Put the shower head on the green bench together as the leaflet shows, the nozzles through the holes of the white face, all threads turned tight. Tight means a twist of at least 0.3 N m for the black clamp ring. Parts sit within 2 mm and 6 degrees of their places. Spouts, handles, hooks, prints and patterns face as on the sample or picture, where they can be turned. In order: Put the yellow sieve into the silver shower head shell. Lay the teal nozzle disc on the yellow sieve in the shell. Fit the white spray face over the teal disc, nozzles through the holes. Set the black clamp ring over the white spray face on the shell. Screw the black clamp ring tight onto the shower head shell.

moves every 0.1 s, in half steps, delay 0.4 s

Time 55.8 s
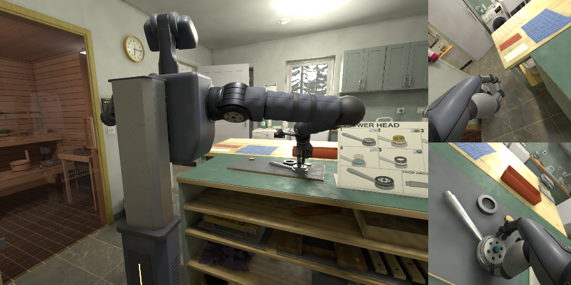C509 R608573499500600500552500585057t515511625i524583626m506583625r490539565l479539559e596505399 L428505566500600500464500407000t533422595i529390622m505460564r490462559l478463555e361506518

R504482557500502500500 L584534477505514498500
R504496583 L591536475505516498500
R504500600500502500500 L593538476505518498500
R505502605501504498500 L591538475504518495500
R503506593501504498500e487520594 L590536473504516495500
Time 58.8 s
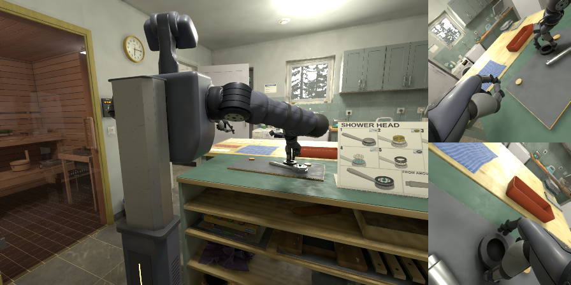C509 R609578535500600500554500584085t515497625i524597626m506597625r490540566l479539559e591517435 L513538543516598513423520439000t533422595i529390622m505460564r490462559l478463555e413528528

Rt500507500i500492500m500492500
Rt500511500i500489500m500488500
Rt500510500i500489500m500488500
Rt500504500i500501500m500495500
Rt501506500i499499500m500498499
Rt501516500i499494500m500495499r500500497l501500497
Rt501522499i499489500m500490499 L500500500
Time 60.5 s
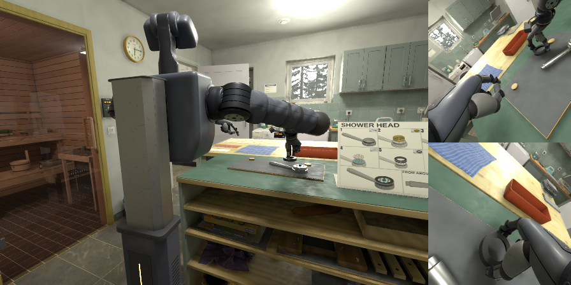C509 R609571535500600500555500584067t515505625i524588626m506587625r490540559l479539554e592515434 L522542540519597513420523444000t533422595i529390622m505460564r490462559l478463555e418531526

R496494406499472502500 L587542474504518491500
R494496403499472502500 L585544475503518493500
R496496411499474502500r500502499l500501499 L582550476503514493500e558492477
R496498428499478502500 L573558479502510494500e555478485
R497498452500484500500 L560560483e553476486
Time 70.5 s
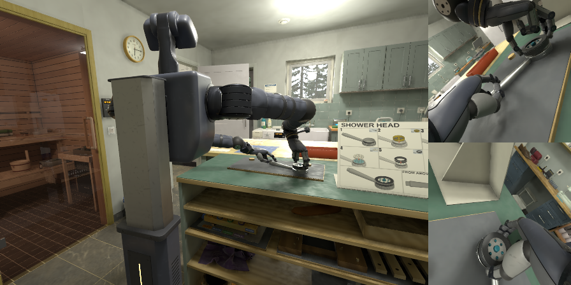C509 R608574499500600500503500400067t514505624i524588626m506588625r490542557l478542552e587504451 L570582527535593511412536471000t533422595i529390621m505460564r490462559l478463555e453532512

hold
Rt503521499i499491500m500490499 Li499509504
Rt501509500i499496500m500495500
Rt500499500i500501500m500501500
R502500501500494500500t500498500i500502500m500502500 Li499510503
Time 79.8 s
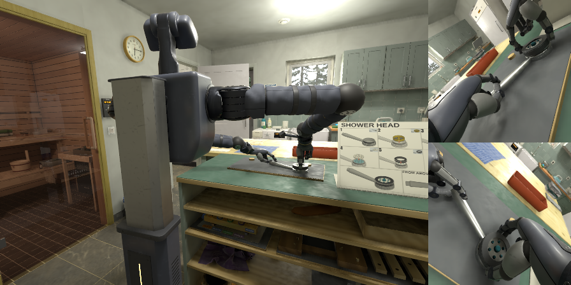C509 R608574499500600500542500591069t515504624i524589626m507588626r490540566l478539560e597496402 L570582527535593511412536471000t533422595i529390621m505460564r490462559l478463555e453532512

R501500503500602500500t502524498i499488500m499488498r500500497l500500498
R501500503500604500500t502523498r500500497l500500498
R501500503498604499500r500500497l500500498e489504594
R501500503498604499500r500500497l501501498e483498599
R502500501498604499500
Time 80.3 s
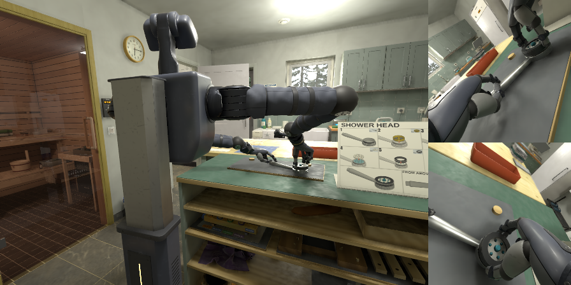C509 R608574499500600500588500548068t515506624i524588625m506588625r490540563l479540557e597497412 L570582527535593511412536471000t533422595i529390621m505460564r490462559l478463555e453532512

R502500501499604502500r500501497l500501498
R502500501499604502500
R502500501500604500500
R502500501500604500500m500489499r499501499l500501498
R500500500499604502500e474514552
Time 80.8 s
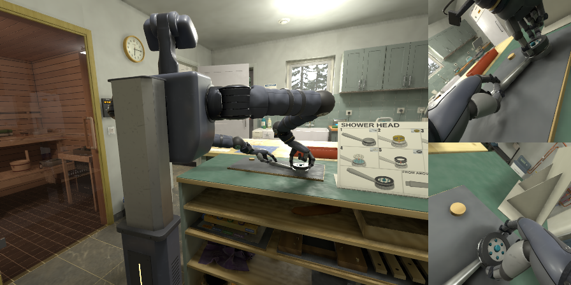C509 R608574499501600500589500455067t515505624i524588626m506588625r490540559l479541554e594498436 L570582527535593511412536471000t533422595i529390621m505460564r490462559l478463555e453532512

R502500501499604502500
R502498501500588500500r500502499
R502500501500566500500
R503500499502540501500
hold
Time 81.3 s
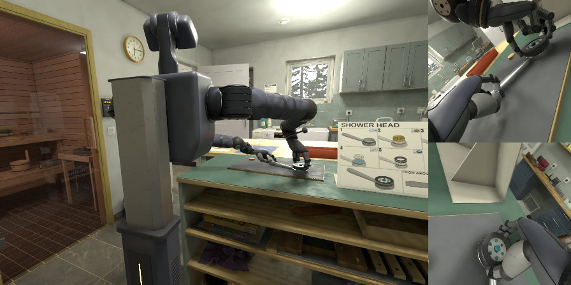C509 R608574499500600500513500401067t515505624i524588626m506588625r490542557l478542551e587504452 L570582527535593511412536471000t533422595i529390621m505460564r490462559l478463555e453532512

hold
Rt504521499i498490500 Li500509504
Rt502510500i499496500m500495499
Rt500499500i501500500m500501500
R502500501500496500500t499498500i501502500m500502500 Li499511503
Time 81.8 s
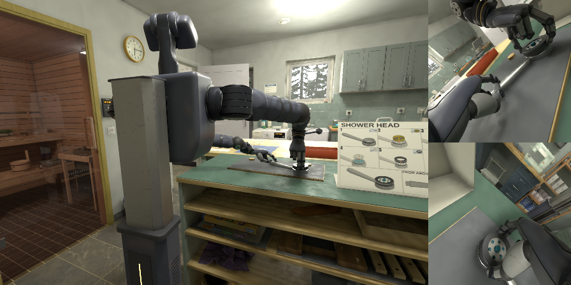C509 R608574499500600500461500408067t514505624i524588626m506588625r490543556l478542551e584507456 L570582527535593511412536471000t533422595i529390621m505460564r490462559l478463555e453532512

R502500501500478500500t500498500i500503500m500503500
R502500501500454500500t500497500i500504500m500504500
R499500502500428500500t500495500i500505500m500505500r500499502l500499501 Li499508502
R499500502500408500500t500496500r500498506l501498505
R500500500500398500500r500499504l500498504
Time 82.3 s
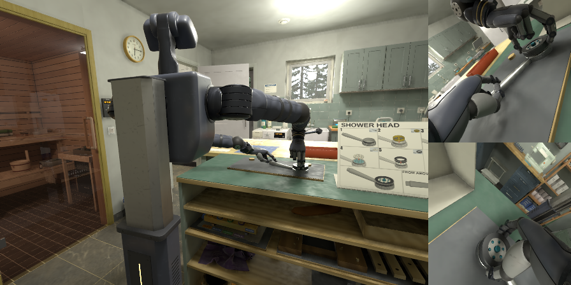C509 R608574499500600500462500407071t514503624i524589625m506589625r490543556l478542551e584507456 L570582527535593511412537471000t533422595i529390622m505460564r490462559l478463555e453532512

R501500498500396500500t501500500r500497504l501498504
R500500500500398500500r500498504l501498503
R499502502500398500500l501499503e525472441 Le504498500
R499502502500396500500
R498500499500398500500r500500502
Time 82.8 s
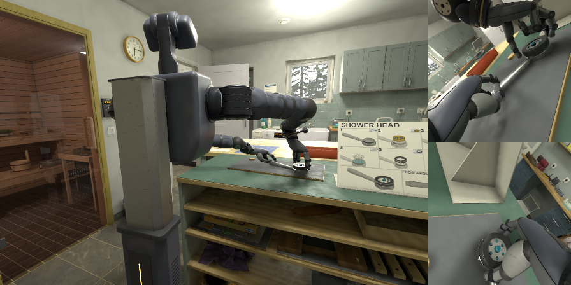C509 R609574499500600500532500405082t514498624i524595626m506595625r490542560l478540554e588502449 L570582527535593511412536471000t533422595i529390621m505460564r490462559l478463555e453532512

R500500500500398500500l500500501
R500502500499398502500
R500502500499398502500r500501501l500501501
R500500500502398501500
R502500501502400501500
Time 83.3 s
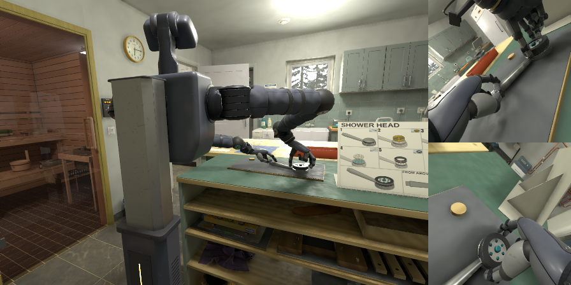C509 R608574499500600500596500473081t515498624i524595626m506595625r490540565l479538558e595496432 L570582527535593511412536471000t533422595i529390621m505460564r490462559l478463555e453532512

R502500501500406500500
R502500501502420501500e496494460 Li500509503e504498500
R504500501501440503500
R503500503502466501500
R504502501500488500500
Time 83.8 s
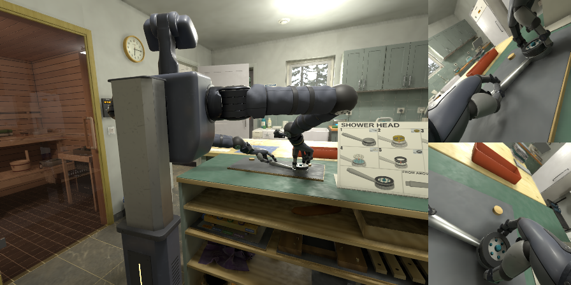C509 R608574499500600500577500564081t515498624i524595626m506595625r490540566l479539559e597496408 L570582527535593511412536471000t533422595i529390621m505460564r490462559l478463555e453532512

hold
R502500501500500500500
Rt500503500i499498500m500498500
Rt500512500i499490500m500489500
R500502500500502500500t500512500i500489500m500488500
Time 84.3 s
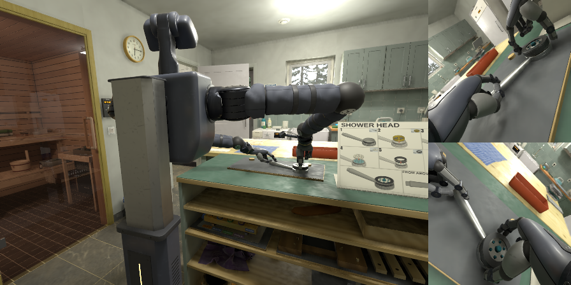C509 R608574499500600500539500592081t515498624i524595626m506595625r490540566l479539559e597495403 L570582527535593511412536471000t533422595i529390621m505460564r490462559l478463555e453532512

R500502500499518502500t500512500i500489500m500488500
R500502500499540502500t500506500i500499500m500498499r500500499
R500502500498566499500t501515500i499496500m500495499r500500497l500500498
R500500500498588499500t502524499i499492500m500491498l501500497
R501500503500600500500i499490500m500489499r500500497
R503500503500606500500t502523498i499488500m500487498r500500497l501501497
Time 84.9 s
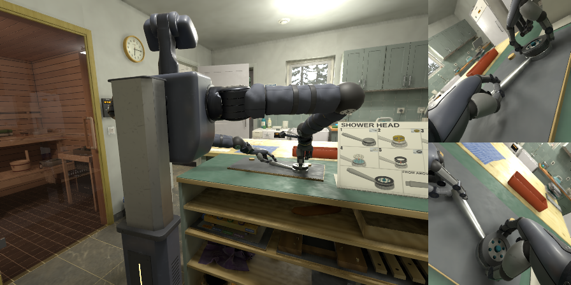C509 R608574499500600500544500590068t515504624i524588625m506588626r490540566l479539559e597495403 L570582527535593511412536471000t533422595i529390621m505460564r490462559l478463555e453532512

R501500503500606500500r500500497
R501500503498606499500r500500497l500500498 Li499509503
R502500501498606499500r500500497l500500498
R502500501498606499500e479508588
R502500501499606502500r500501497l500501498
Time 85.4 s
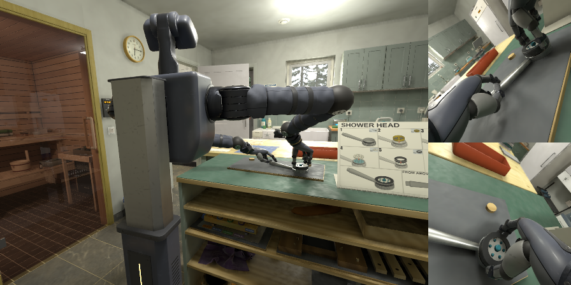C509 R608574499500600500595500531067t515506624i524589625m506589625r490540562l479540556e597496417 L570582527535593511412536471000t533422595i529390621m505460564r490462559l478463555e453532512

R502500501499606502500
R502500501500606500500
R502500501500606500500t503524498m499489499r499501499l500501499
R502500501499606502500
R502500501501606503500
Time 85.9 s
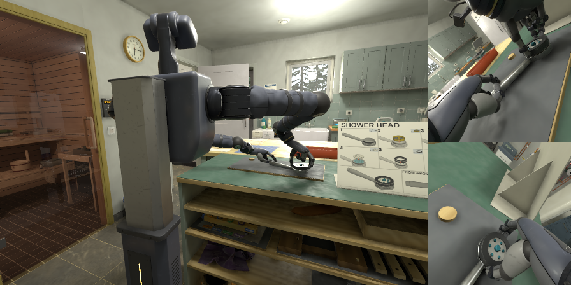C509 R608574499500600500578500438067t515505624i524588625m506588625r490541558l479540553e593499440 L570582527535593511412536471000t533422595i529390621m505460564r490462559l478463555e453532512

R502500501502592501500
R502498501500568500500 Li498509502
R503498499500540500500
hold
Li499510503
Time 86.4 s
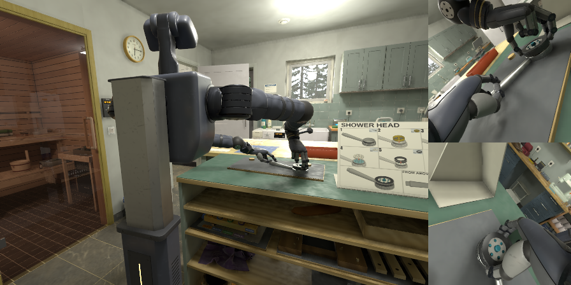C509 R608575499500600500490500400067t515506624i524588625m506588625r490542556l478542551e585506454 L570582527535593511412536471000t533422595i529390621m505460564r490462559l478463555e453532512

Li499509503
Rt502521499i499490500m501489499r500501499
R502500501t501510500i499496500m500495500r500501500 Li499511503
Rt500499500i500501500m500501500r500499500 Li499511504
Rt500498500i500502500m500502500r500499500
Rt500497500i500503500m500503500
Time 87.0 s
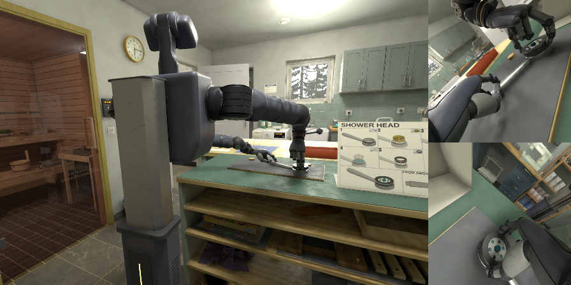C509 R608575499500600499458499409068t515505624i524588625m506588625r490542556l478542551e583508457 L570582527535593511411536471000t533422595i529390621m505460564r490462559l478463555e453532512

R500500500500484500500t500497500i500504500m500504500 Li499510503
R500500500500462500500t500495500i500504500m500505500r500500503l500499501
R500500500500436500500i500503500r500499503l501498505
R501500503500414500500r500499507l500499504
R501500503500402500500l500499502 Li500509503
R500500500500398500500r500500504l501498503e525468456
R500500500500398500500m501500500r500500502l501499503
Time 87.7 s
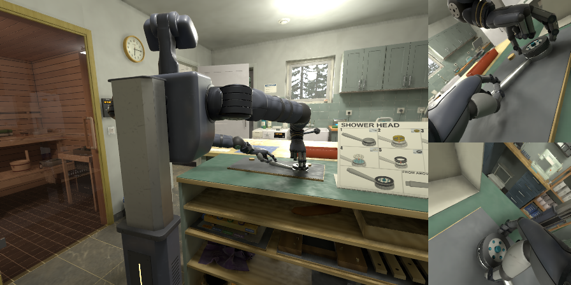C509 R608574499500600500477500403080t515499624i524594625m506595626r490541558l478541552e584507455 L571582527535593511412536471000t533422595i528391622m505460564r490462559l478463555e453532512

R500500500499400502500r500500502l501499502 Li499509503
R500502500499400502500r500500502l500500502
R500502500500398500500 Li499509503
R498502499500398500500
R499500502500400500500l500501501
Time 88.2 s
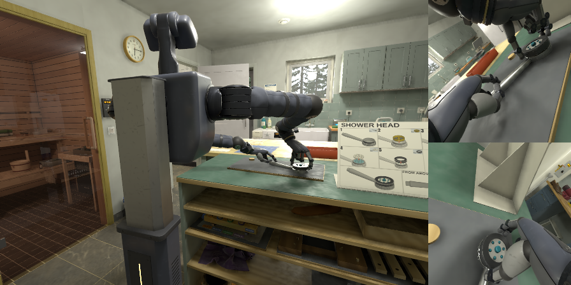C509 R609574499501600500564500424082t515498624i524595625m506595625r490540564l479539558e590500445 L570582527535593511412536471000t533422595i529390622m505460564r490462559l478463555e453532512

R499500502501400503500
R500500500501398503500
R500502500500398500500e503496413
R502502501500400500500
R502500501502414501500
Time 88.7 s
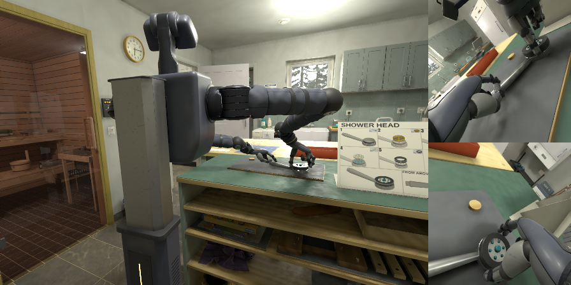C509 R608574499500600500600500509082t515498624i524595625m507595625r490540566l478539560e596496425 L570582527535593511412536471000t533422595i529390622m505460564r490462559l478463555e453532512

R504500501502436501500
R504500501502464501500
R504500501502486501500
hold
Li499508502
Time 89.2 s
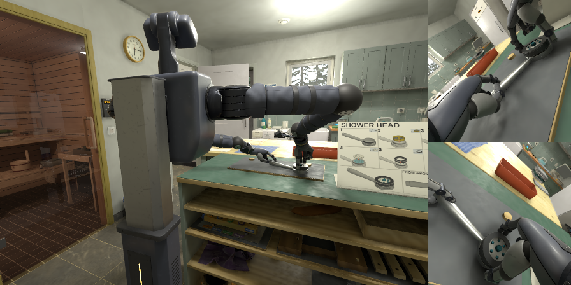C509 R608574499501600500556500583082t515498624i524595625m507595625r490540566l478539560e597496405 L570582527535593511412536471000t533422595i529390622m505460564r490462559l478463555e453532512

Rt500502500i500499500m500499500
Rt500510500i500490500m500490500
Rt500512500i500488500m500488500
R499502502498514499500t500512500i500489500m500488500
R500500500497532501500t500505500i500499500m500499499
R500500500499556502500t501514500i499496500m499496499r500500497l501500498
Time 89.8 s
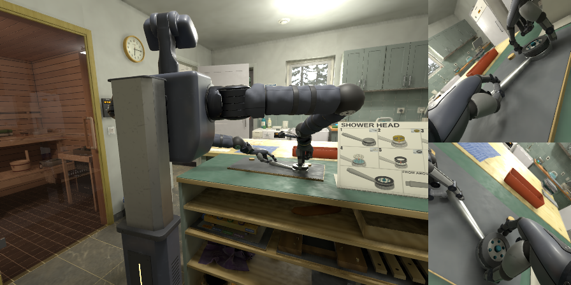C509 R608574499500600501547499588080t515499624i524594626m507595625r490540566l478539560e597496402 L570582527535593511412536471000t533422595i529390621m505460564r490462559l478463555e453532512

R500502500500576500500t502522499i499492500m499492498e504496546 Le502498501
R500500500500586500500t502522499i499490500m499490499r500500497l501500497
R501500503500588500500t502523499i499487500m500488499r500500497
R501500503498590499500r500500497l501500497 Li500509503
R502500501498590499500r500500497
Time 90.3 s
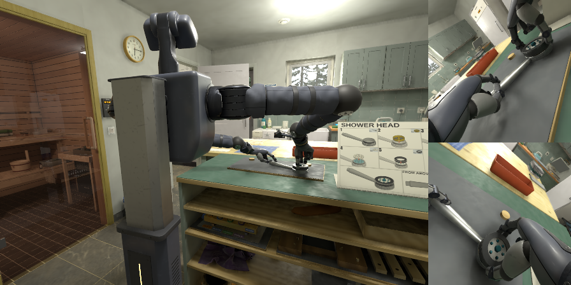C509 R608575499500600500572500570069t514505624i524589625m506589625r490540565l479539559e597496405 L570582527535593511412536471000t533422595i529390621m505460564r490462559l478463555e453532512

R502500501498576499500t503524498r500500497l500500498e491500574
R501500503500556500500r500501497l500500498
R501500503500534500500
R500500500r500501498l500501498
Li499509504
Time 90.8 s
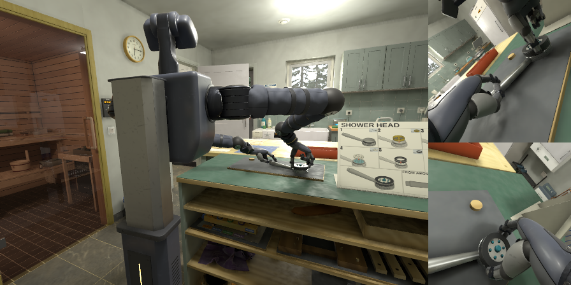C509 R608575499500600500600500496067t514505624i524587626m506588625r490540560l479539555e597496424 L570582527535593511412536471000t533422595i529390621m505460564r490462559l478463555e453532512

hold
R500500500499502502500t503525498i498487499m500488498r499501499l500501499
R502500501499528502500t504536495i497481499m500482497 Li499509503
R502500501500564500500t504538493i497480498r500502499l500501499 Li499510503
R499500502500560500500t504539493
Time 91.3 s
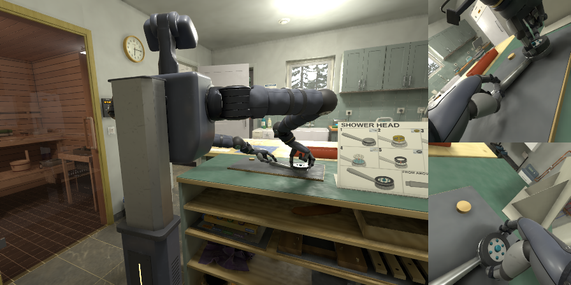C509 R608575499501600500597499475067t514505624i524588626m506588625r490541557l479540552e595496431 L570582527535593511412536471000t533422595i529390622m505460564r490462559l478463555e453532512

hold
Li499509502
R502500501500500500500t503538493m500481496
Li499507502
R502500501500502500500
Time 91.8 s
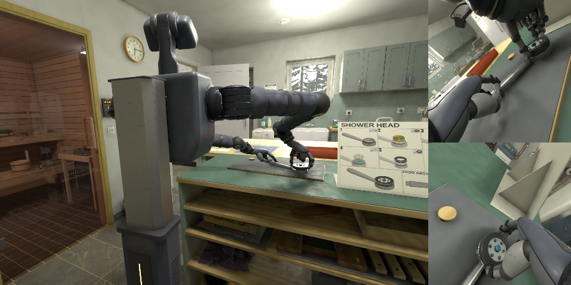C509 R608575499500600500583500444066t515506624i524588625m506588625r490543556l478542551e593498438 L570582527535593511412537471000t533422595i529391622m505460564r490462559l478463555e453532512

R502500501500528500500
R502500501500564500500
R499500502500558500500
R499500502500528500500
R500500500
